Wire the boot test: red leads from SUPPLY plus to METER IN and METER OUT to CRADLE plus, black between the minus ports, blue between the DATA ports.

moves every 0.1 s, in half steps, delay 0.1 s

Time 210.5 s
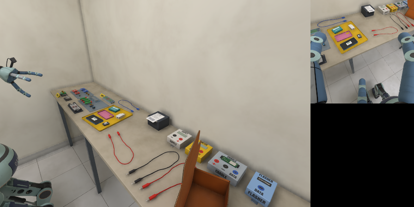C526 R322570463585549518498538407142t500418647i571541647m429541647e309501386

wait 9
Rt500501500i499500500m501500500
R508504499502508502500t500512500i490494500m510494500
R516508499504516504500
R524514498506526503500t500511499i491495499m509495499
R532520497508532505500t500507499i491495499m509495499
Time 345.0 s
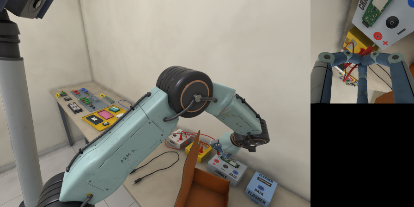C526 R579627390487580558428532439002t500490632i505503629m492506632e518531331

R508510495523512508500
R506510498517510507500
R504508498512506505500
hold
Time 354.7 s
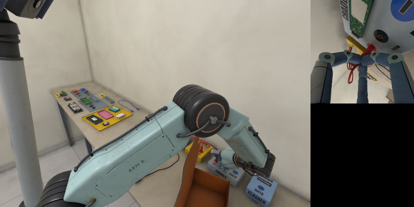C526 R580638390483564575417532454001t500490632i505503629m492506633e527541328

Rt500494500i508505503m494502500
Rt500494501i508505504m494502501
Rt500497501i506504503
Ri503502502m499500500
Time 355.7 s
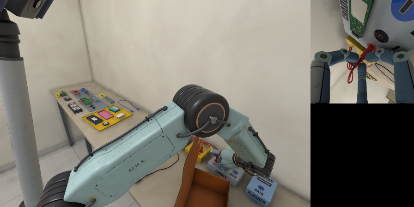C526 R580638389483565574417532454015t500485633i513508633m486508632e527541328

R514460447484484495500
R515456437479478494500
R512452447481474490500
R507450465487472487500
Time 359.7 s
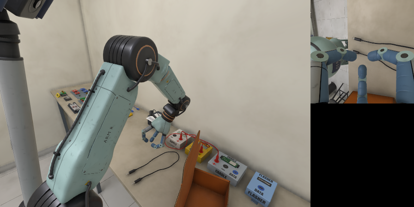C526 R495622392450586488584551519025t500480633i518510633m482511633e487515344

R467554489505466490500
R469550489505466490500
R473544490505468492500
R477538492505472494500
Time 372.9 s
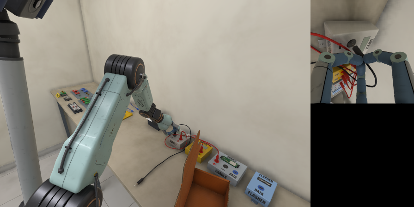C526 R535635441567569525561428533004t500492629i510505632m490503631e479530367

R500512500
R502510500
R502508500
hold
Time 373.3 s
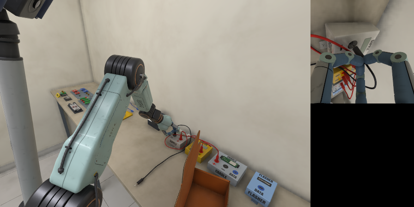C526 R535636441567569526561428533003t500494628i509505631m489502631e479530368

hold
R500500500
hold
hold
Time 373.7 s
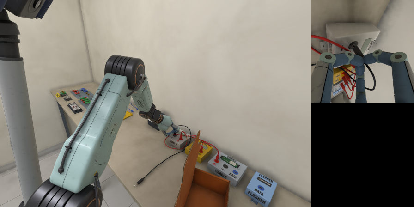C526 R535636441567569525561428533002t500494628i509505631m489501630e479530368

hold
hold
R502508500t500499501i494497496m507501497
R504516500
R504522500i493496495m508500496
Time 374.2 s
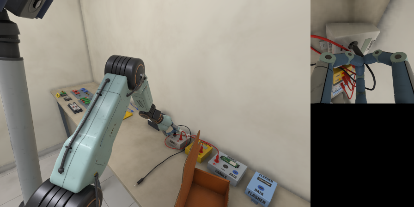C526 R535636441567569525561428533002t500494628i509506631m489501630e479530368

R504524500t500500501
R504528500t500497502i496495498m505501499
R504530500t500496503i497495500m504501500
R506530500
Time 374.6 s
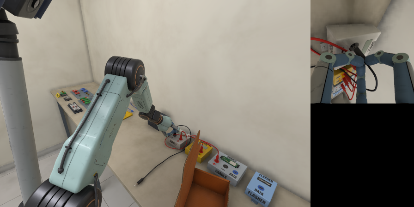C526 R534637441568569526561428533004t500495627i509510630m489504629e479531369

R508526499
R508520499
R508518499
hold
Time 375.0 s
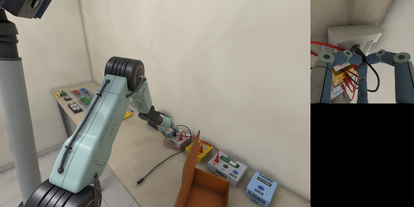C526 R534638441568569526561428533008t500491630i512510631m490506629e479532369

R502502502500500500500
hold
hold
Ri495496497
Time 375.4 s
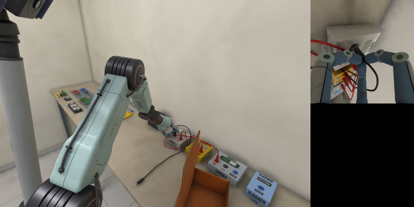C526 R534637441568568527561427532006t500491630i511508632m491504629e479531369

hold
hold
R506516498498500502500
R510522495496502502500
R508516495496502502500
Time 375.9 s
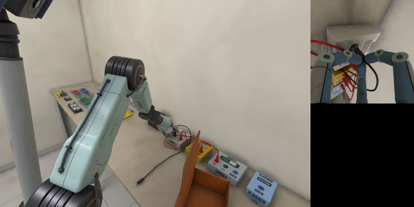C526 R534638441568569526561428533007t500491630i511508632m491504629e479531369

R508510497
R508506499
R508504499
hold
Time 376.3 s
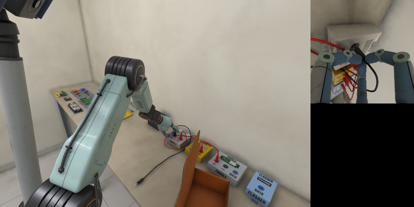C526 R534637441567569525561428533006t500491631i512508631m491504629e479531369

hold
hold
R506502498
R506500498
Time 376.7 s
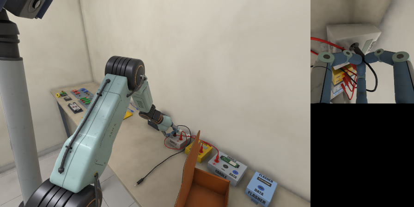C526 R535637441567570525561428533006t500490631i512507631m491502629e479531369

R508496499
R508494499
Rt500501500
hold
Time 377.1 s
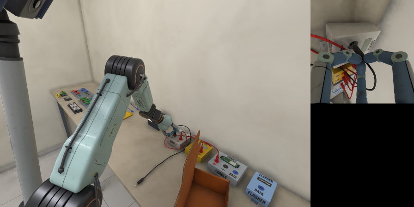C526 R535636441567570525562429533005t500490631i511505632m492502629e479530368

Rt500502499i494498497m502501500
hold
R504500500
R500500500t500503499i493497496m503501500
R496502500i492497495m503500499
Rt500504499i492496495m504500499
Rt500504498i491495494m505499498
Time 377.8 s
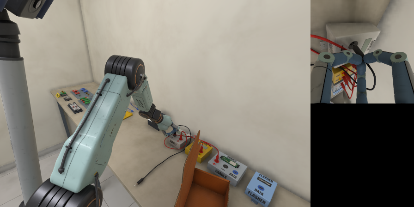C526 R534636441567570525562429533003t500491630i510506632m493502629e479530368

R500500498i491494493m506499497
Rt500505497i490493492m507498496
Rt500505497i489493492m508498496
hold
Rt500501499i493495494m505500498
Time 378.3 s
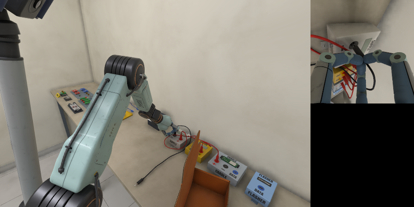C526 R534636441567570525562429533001t500493630i509506633m493502629e478530368

R502500500t500495501i500499497m498503501
Rt500491502i505502499m494506503
Ri506503500m492507504
R500500500t500495502i505503501m492507504
Rm496503502
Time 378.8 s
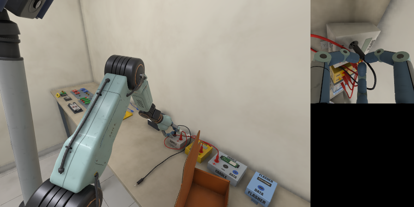C526 R534636441567570525562429533014t500485632i513507632m487507632e479530368

Ri501500500m499501500
R500500500500500502500m501499500
R500498502497500508500i499500500
R498496502493500515500
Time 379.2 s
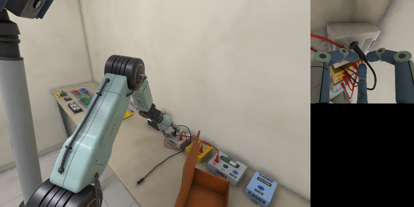C526 R534636441566571524563430534018t500483633i515508633m485509633e479530368

R498498502494500519500
R500500502494500519500
hold
R500500500498500504500
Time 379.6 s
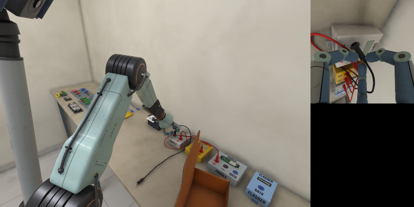C526 R534636441558579521570439536017t500483633i514508633m486508633e480529367

hold
Rt500505500i496497500m505497500
hold
Rt500505500i496497500
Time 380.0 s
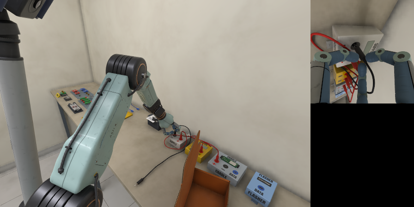C526 R534636441556580520571440537013t500486633i513507633m488507633e480529366

Rt500505500i495497500m505497500
Rt500505500i495498500m505497500
Rt500505499i499500499m501500499
Rt500501499i498499498m503499498
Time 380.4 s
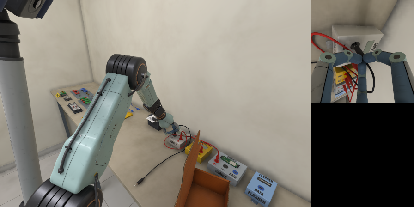C526 R534636441557580520571440537004t500491633i510505634m491505635e480529366

Rt500504497i493496495m508496494
Rt500507495i488493492m512493491
Rt500509494i485492489m515491489
hold
hold
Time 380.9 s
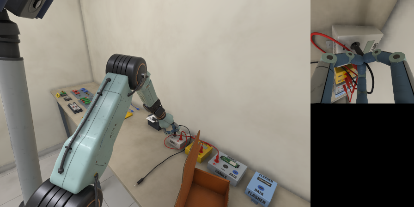C526 R534636441557580520571440537001t500494631i510504634m491504634e480529366

R500508500
R500514500
R500518500
R500522500
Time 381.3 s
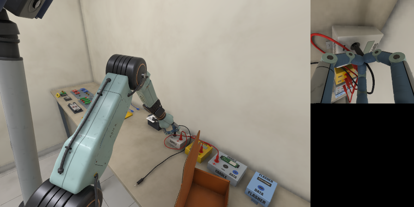C526 R534636441557580521571440537001t500495631i509505634m491505634e480529367

R500526500
R502528498
R502528500
R502528500
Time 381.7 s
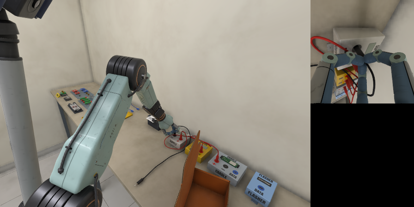C526 R534638441557579521571440536001t500496630i509506633m491505634e480530367

hold
hold
R504520500
R504514500
R504506500
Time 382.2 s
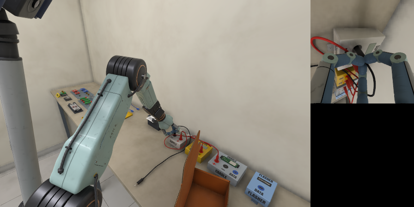C526 R533638441557579521571440536002t500496630i509507633m491506633e480531368

R504502500
R502498500
R502496500
hold
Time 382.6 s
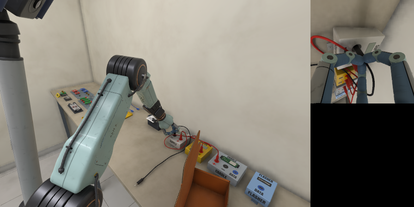C526 R534638441557580521571440537001t500495631i509505634m491504634e480530367

hold
Ri486493489
Rt500503497i490495492m510495491
Rt500496499i498500496m502500495
Rt500491501i504503498m496504498
Rt500491502i504504499m495505499
Ri505505500m495505500
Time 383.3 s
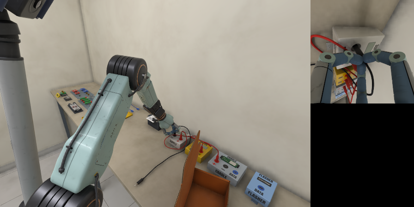C526 R534637441557580520571440537004t500491631i510504632m491504632e481530367

Ri502502501m497502501
hold
hold
hold
R484484495498494504500t500495500i504502500m496502500
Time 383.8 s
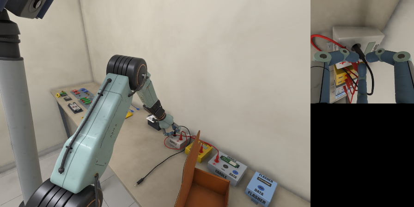C526 R534637441557580520571440537016t500484633i514508633m486508633e480530367

R465466491495488510500
R444456482492484519500
R432458476488480523500
R441464471488474521500
